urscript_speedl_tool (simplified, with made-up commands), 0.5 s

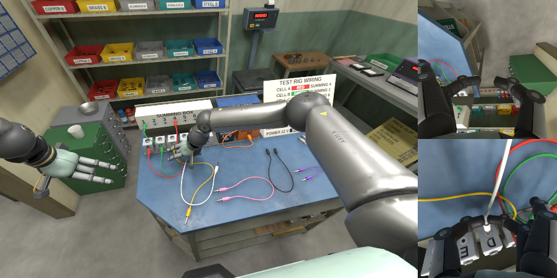R -109 633 495, -31 89 32, -95 -26 -19, 2, tips 0 -13 129, 23 81 143, 0 6 131, -23 86 142. L -414 478 284, 1 98 21, -100 1 -2, 21, tips 0 20 129, 23 -101 131, 0 -19 131, -23 -102 129. Base. Camera 1515, 0 72 69, 100 0 0

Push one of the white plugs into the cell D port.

right: speedl(in_tool([-0.015, -0.002, 0.011, 0.00, 0.00, 0.00]), a=5)
right: rq_move(255)
right: set_thumb([0.000, 0.000, 0.000])
right: set_index([0.000, 0.000, 0.000])
right: set_middle([0.000, 0.000, 0.000])
right: set_ring([0.000, 0.000, 0.000])
left: speedl(in_tool([0.000, 0.000, 0.000, 0.00, 0.00, 0.00]), a=5)
left: rq_move(211)
left: set_thumb([0.000, 0.000, 0.000])
left: set_index([0.000, 0.000, 0.000])
left: set_middle([0.000, 0.000, 0.000])
left: set_ring([0.000, 0.000, 0.000])
set_base([0.000, 0.000, 0.000])
